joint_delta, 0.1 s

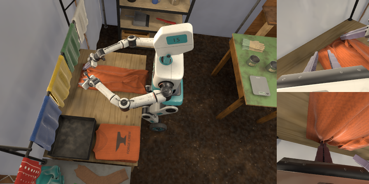R joints 76 12 -76 50 55 -49 27, 772 -71 841, 66 20 -72, -29 96 0, 2. L joints 83 24 -86 61 -105 43 12, 748 90 872, 62 -35 -71, -49 -87 0, 42. Torso joints 282. Base. Camera 264 866 2304, -1 -46 -89, -99 -9 6

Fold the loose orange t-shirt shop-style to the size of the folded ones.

R503511504511508494488498 L503469489483464501560498
